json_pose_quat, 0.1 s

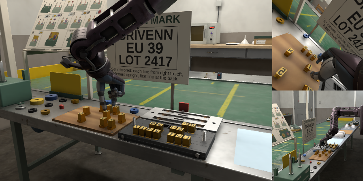R 438 -2 48, -1 -2 -100, 100 -1 -1, 17, tips 13 19 104, 13 60 105, 5 36 62, -9 34 55, -18 33 50. Base. Camera -54 -371 242, 84 48 -24, 49 -87 -1
{"arm": {"position": [0.438, -0.002, 0.048], "rotation": [0.004, 0.711, 0.703, -0.009], "gripper": 0.017, "thumb": [0.013, 0.019, 0.104], "index": [0.013, 0.060, 0.105], "middle": [0.005, 0.036, 0.062], "ring": [-0.009, 0.034, 0.055], "little": [-0.018, 0.033, 0.050]}, "base": [0.000, 0.000, 0.000]}

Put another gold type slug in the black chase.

{"arm": {"position": [0.437, 0.008, 0.044], "thumb": [0.012, 0.018, 0.104], "index": [0.012, 0.061, 0.105], "middle": [0.005, 0.037, 0.062], "little": [-0.017, 0.033, 0.050]}}
